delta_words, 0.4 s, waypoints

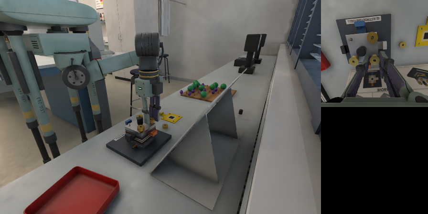R -39 274 508, 0 100 0, 65 0 76, 25. Base. Camera 386, 0 42 91, 100 1 0

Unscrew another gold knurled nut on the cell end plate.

R right 1 ccw 56 close 4 B500500500
